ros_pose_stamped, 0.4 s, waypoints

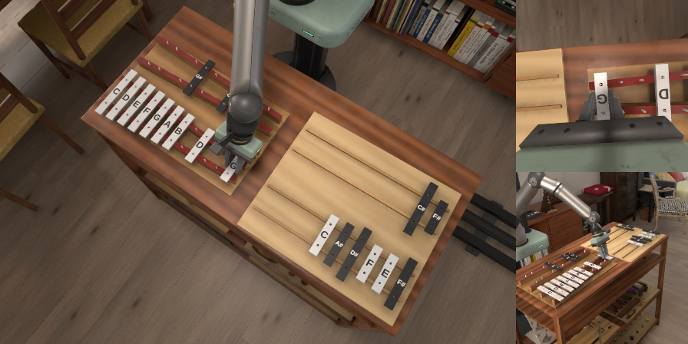R 643 206 919, 34 1 -94, 4 -100 0, 22. Base. Camera 900 503 1942, -26 -21 -94, -59 81 -2
pose: {position: {x: 0.6432, y: 0.2055, z: 0.9190}, orientation: {x: -0.985, y: -0.018, z: -0.173, w: 0.002}}
gripper: {position: 0.0219}
base: {forward: 0.0000, left: 0.0000, turn_left: 0.000}

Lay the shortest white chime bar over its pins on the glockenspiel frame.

pose: {position: {x: 0.6430, y: 0.2060, z: 0.9141}, orientation: {x: -0.985, y: -0.018, z: -0.173, w: 0.002}}
gripper: {position: 0.0128}
